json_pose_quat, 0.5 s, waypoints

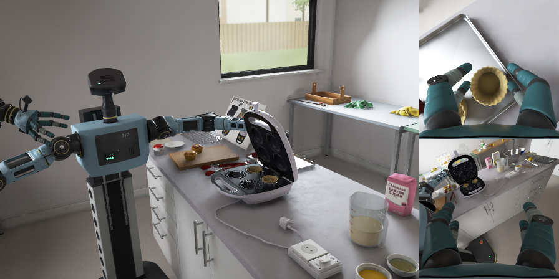R 318 -268 406, 45 79 -41, 79 -57 -22, 112, tips 19 -66 131, 19 66 131, -19 66 131, -19 -66 131. L 414 772 54, 38 37 -85, 70 -71 0, 58, tips 19 38 132, 19 -36 131, -19 -42 131, -19 42 131. Base. Camera 1547 -449 700, -79 53 -30, 56 82 -5
{"right": {"position": [0.318, -0.268, 0.406], "rotation": [0.326, -0.772, -0.331, -0.434], "gripper": 0.112, "thumb": [0.019, -0.066, 0.131], "index": [0.019, 0.066, 0.131], "middle": [-0.019, 0.066, 0.131], "ring": [-0.019, -0.066, 0.131]}, "left": {"position": [0.414, 0.772, 0.054], "rotation": [0.104, -0.889, -0.364, -0.256], "gripper": 0.058, "thumb": [0.019, 0.038, 0.132], "index": [0.019, -0.036, 0.131], "middle": [-0.019, -0.042, 0.131], "ring": [-0.019, 0.042, 0.131]}, "base": [0.000, 0.000, 0.000]}

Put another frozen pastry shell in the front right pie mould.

{"right": {"position": [0.319, -0.268, 0.406], "rotation": [0.326, -0.771, -0.331, -0.435]}, "left": {"position": [0.375, 0.762, 0.142], "rotation": [0.103, -0.890, -0.364, -0.256], "gripper": 0.065, "thumb": [0.019, 0.041, 0.131], "index": [0.019, -0.040, 0.131], "middle": [-0.019, -0.039, 0.131], "ring": [-0.019, 0.039, 0.131]}}
